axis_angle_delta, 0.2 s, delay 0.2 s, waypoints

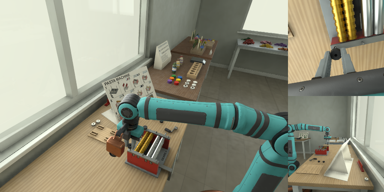R 615 102 132, 0 -1 -100, -100 0 0, 23. Base. Camera 358 576 740, 34 -78 -53, -90 -43 6

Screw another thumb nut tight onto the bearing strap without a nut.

position: 0.0 0.0 -0.3; rotation: 0.14 -0.21 -0.97 0.6; gripper: 0.0
base: 0.0 0.0 0.0
